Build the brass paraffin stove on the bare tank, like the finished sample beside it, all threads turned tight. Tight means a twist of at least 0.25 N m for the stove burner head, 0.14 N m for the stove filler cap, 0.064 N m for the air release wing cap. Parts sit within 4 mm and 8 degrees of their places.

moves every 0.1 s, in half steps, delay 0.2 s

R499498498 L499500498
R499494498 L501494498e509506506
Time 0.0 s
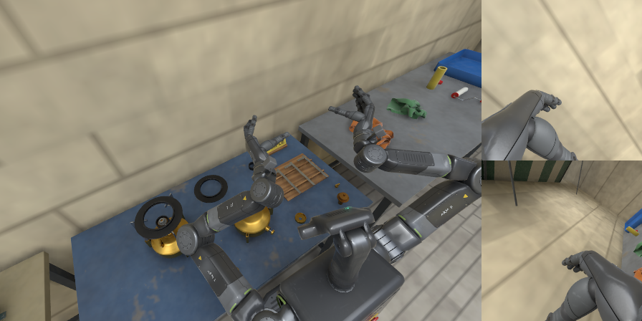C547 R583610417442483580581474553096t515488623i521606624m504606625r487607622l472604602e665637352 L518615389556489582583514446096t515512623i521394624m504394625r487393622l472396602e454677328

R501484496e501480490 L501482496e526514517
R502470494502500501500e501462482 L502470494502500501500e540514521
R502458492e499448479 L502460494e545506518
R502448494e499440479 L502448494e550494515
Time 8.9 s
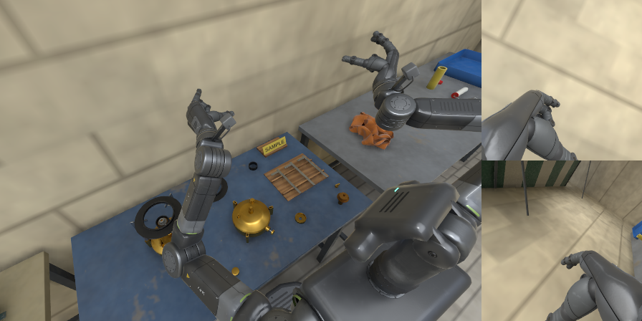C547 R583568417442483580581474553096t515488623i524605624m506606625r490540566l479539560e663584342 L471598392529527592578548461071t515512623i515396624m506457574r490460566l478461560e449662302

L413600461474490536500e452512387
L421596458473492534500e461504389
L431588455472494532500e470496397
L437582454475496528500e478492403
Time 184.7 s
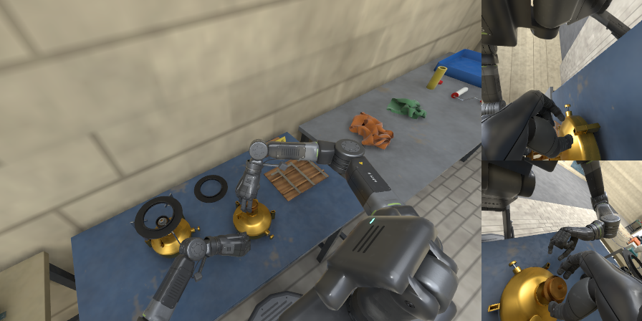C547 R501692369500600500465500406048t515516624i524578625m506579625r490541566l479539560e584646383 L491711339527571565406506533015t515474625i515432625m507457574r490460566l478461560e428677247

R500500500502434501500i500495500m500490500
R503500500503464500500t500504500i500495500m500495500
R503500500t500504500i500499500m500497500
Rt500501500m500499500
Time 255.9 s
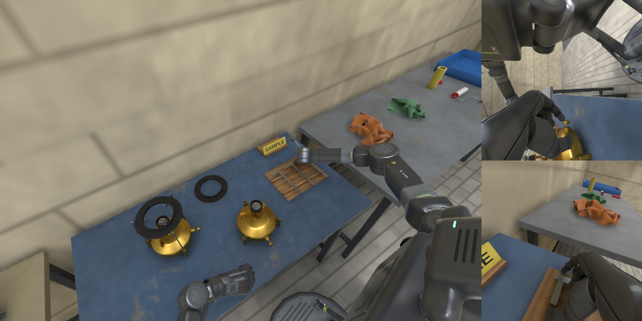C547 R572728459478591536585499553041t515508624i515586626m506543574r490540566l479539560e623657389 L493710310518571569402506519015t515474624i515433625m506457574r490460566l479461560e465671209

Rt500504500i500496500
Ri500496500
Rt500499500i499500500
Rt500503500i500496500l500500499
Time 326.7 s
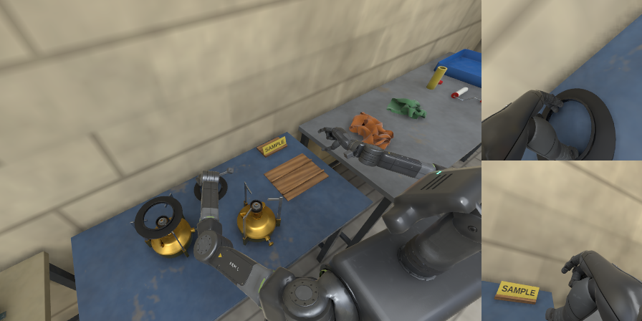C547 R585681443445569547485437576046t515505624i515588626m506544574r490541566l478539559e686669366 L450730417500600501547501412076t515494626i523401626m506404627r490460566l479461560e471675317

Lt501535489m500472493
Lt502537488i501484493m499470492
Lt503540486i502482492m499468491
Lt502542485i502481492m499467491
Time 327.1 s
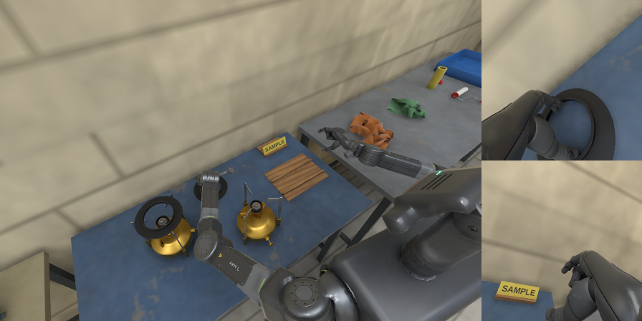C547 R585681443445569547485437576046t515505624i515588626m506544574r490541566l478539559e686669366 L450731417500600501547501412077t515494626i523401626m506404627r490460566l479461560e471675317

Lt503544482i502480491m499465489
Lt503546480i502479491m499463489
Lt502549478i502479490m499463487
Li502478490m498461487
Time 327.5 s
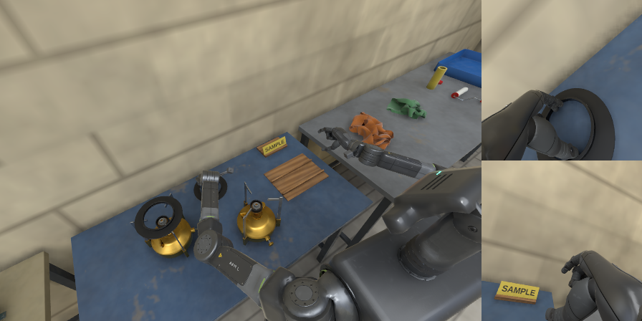C547 R585681443445569547485437576046t515505624i515588626m506544574r490541566l478539559e686669366 L450730417500600501547501412077t515493627i523400626m507402627r490460566l479461560e471675317

Li502478489m498461486
Li502477488m498461485
Li502476488
Lt502550478i502476487
Lt502550479i503475487m497462486
hold
Lt502550479i503475486
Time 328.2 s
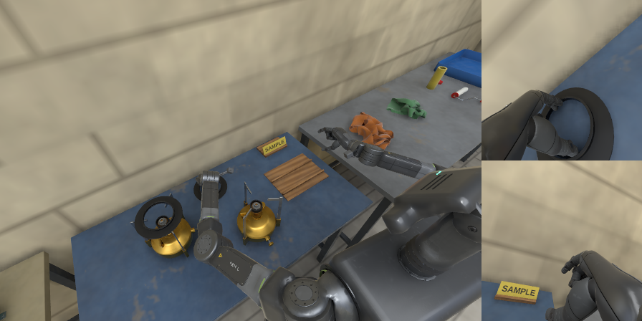C547 R585681443445569547485437576046t515505624i515588626m506544574r490541566l478539559e686669366 L450731417500600501547501412077t515492627i523398626m507400626r490460566l479461560e471675317

Lt503551479i503474486m497463486
hold
Lt504552479i503474486
Li504474485m496464486
hold
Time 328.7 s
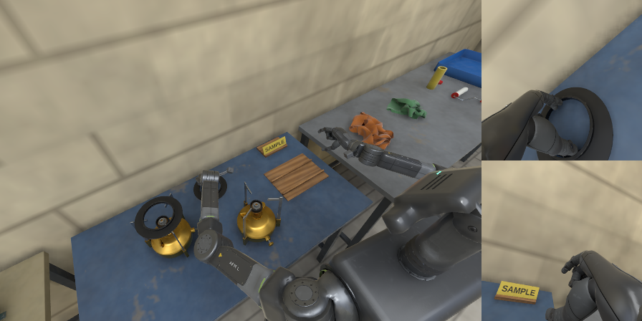C547 R585681443445569547485437576046t515505624i515588626m506544574r490541566l478539559e686669366 L450730417500600500547500412078t516489628i523396625m507398626r490460566l479461560e471674317

hold
Lt504554478
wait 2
Lm495465486
Lt504554477
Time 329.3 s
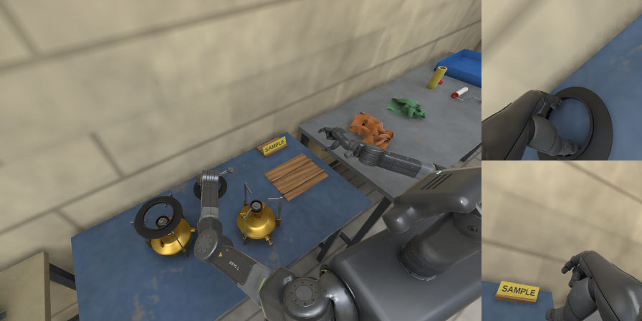C547 R585681443445569547485437576046t515505624i515588626m506544574r490541566l478539559e686669366 L450730417500600500547500412077t517489628i523395625m507397626r490460566l479461560e471674317

hold
Lt505554477
Li505475486
hold
Li505476486m494465486
Lt504554477
Lt504554478
hold
Li505477487
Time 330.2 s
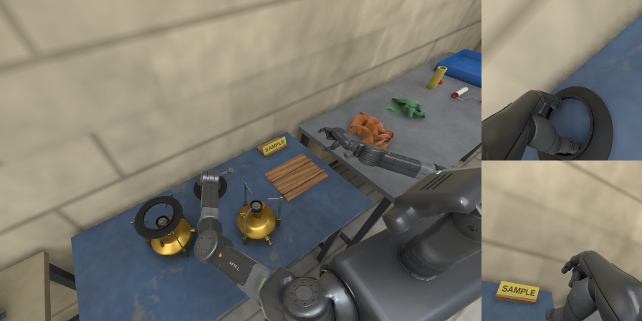C547 R585681443445569547485437576046t515505624i515588626m506544574r490541566l478539559e686669366 L450731417500600500547500412078t518488628i523395624m507397626r490460566l479461560e471675317

Lt504554479
Li505478487m493465486
hold
Li505478488
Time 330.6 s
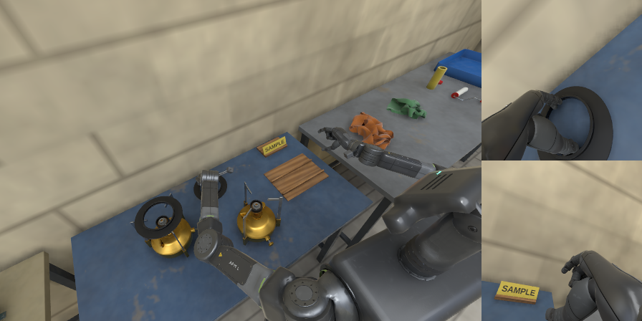C547 R585681443445569547485437576046t515505624i515588626m506544574r490541566l478539559e686669366 L450730417500600500547499412077t519488628i523394624m507396626r490460566l479461560e471674318

Lt503555478i505479488
Lm493466486
Lt502555478
Li505479488
hold
Li506479488
Lt504555477
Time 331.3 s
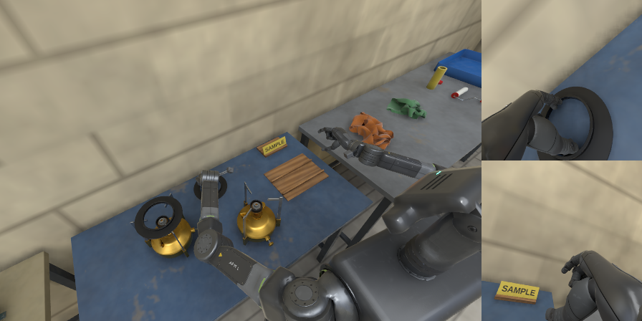C547 R585681443445569547485437576046t515505624i515588626m506544574r490541566l478539559e686669366 L450730417500600500547500412077t518488628i523395624m507397626r490460566l479461560e471674317

hold
Lm492465486
hold
hold
Li506479488
Lt504554478i506480489
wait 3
L499494497
L499482497m492465486
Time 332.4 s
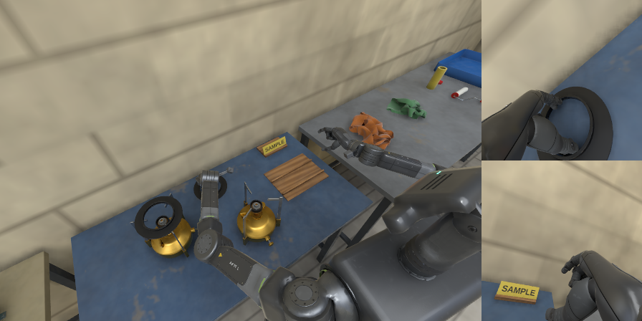C547 R585681443445569547485437576046t515505624i515588626m506544574r490541566l478539559e686669366 L450730417500600500547500412077t518488628i524395625m506397626r490460566l479461560e471674317

L503454495502502501500
L510426492501506498500
L519404481500512496500t504555477
L528392473500518496500
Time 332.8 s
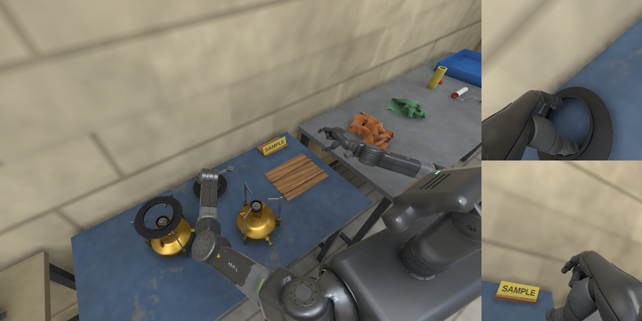C547 R585682443445569547485437576046t515505624i515588626m506544574r490541566l478539559e686670366 L451725416500600500546500411077t518488628i524395625m506397626r490460566l479461560e469674316

L536384464500524493500e460462466
L542386458500530493500i506479488
L545384453500534493500
L549388450500536493500
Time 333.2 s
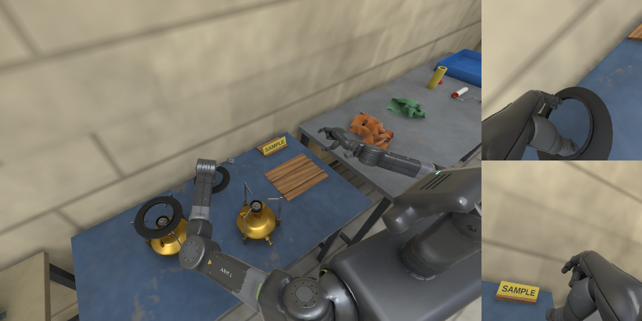C547 R585681443445569547485437576046t515505624i515588626m506544574r490541566l478539559e686670366 L457704410504600500533498406077t518488628i524395625m506397626r490460566l479461560e462668311

L553390448500540496500
L557396446502544497500
L563406440502550497500
L569416434503556499500
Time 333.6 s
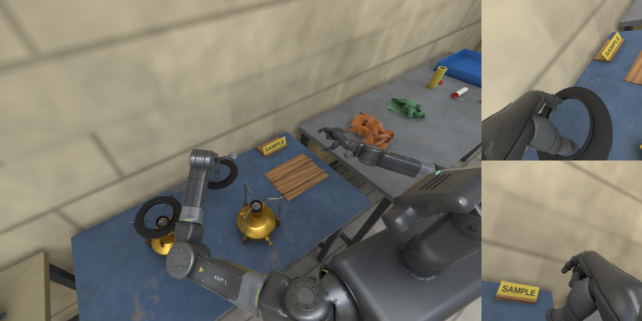C547 R585681443445569547485437576046t515505624i515588626m506544574r490541566l478539559e686670366 L467682400507600499507498400077t518488628i524395625m506397626r490460566l479461560e456661304

L574438430505562503500
L576460427509566505500m493465486e488492474
L576486427509568508500e490502470
L575504428509568508500e494510475
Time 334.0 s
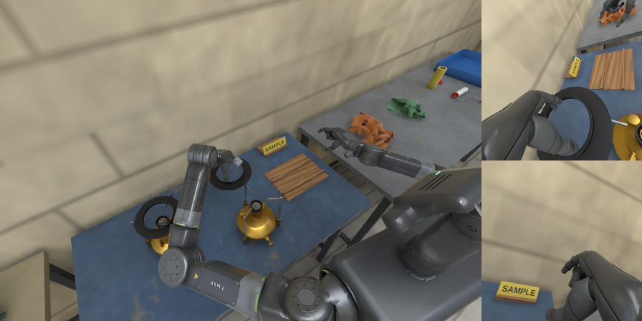C547 R585681443445569547485437576046t515505624i515588626m506544574r490541566l478539559e686670366 L481667387505600499468501405077t518488628i524395625m506397626r490460566l479461560e453657300

L570520433508564510500
L563528440508558510500t503554477
L547524454508546510500
L533518469505532508500t502554477
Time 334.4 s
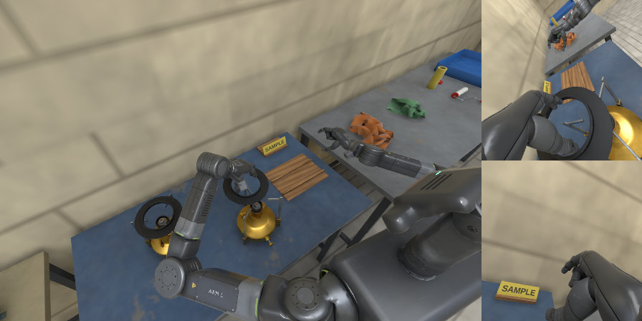C547 R585681443445569547485437576046t515505624i515588626m506544574r490541566l478539559e686670366 L497670372497600506425502434077t518488628i524395625m506397626r490460566l479461560e452659293

L517508484i505478488
L506502494500506500500t502554477
hold
Lt503554478
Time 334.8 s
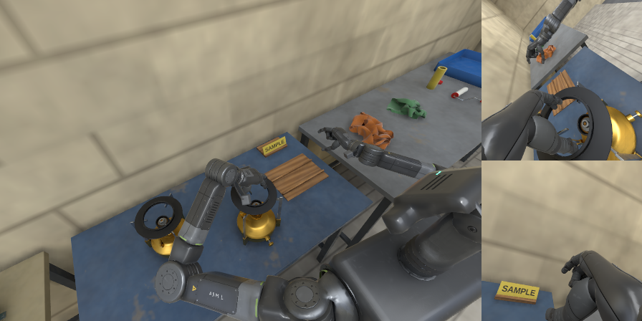C547 R585681443445569547485437576046t515505624i515588626m506544574r490541566l478539559e686669366 L502673368495599509416500445078t517488628i524395625m506397626r490460566l479461560e452661292

hold
hold
Lt503553479
Lt504553479
Lt504554479
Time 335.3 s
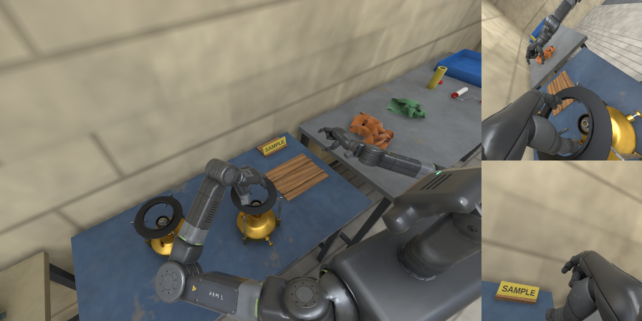C547 R585681443445569547485437576046t515505624i515588626m506544574r490541566l478539559e686669366 L501673368495600509416501446077t517488628i524395624m506397626r490460566l479461560e452661292

Lt504554478
hold
L501500498
L501504498
L501512498
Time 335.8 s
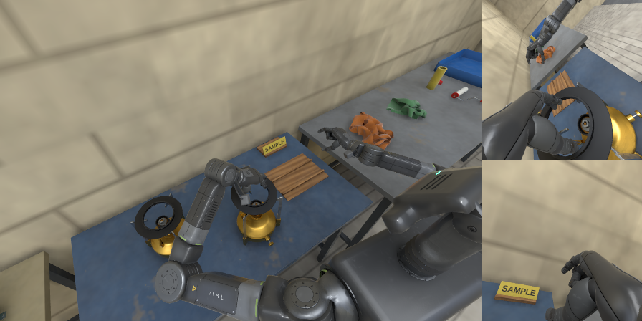C547 R585681443445569547485437576046t515505624i515588626m506544574r490541566l478539559e686669366 L501673368495600509416501446077t518488628i524395624m506397626r490460566l479461560e452661292

L502516497
L505516491t503554477
L507510485t502554477
L510504480m494465486
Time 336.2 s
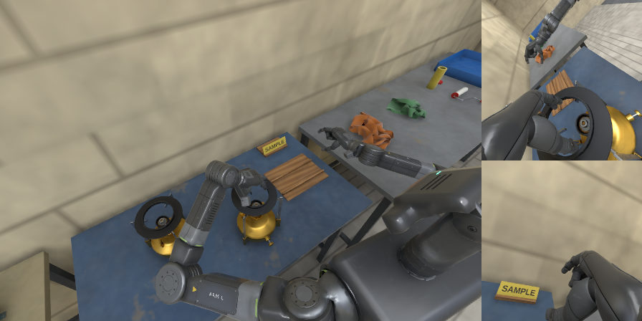C547 R585681443445569547485437576046t515505624i515588626m506544574r490541566l478539559e686669366 L502676367495599509416500446077t518488628i524395624m506397626r490460566l479461560e452662291

L512500477t502554478i505478487
L511500479498500499500t502553478
L507500485495500497500t503553478
L503502495490500494500
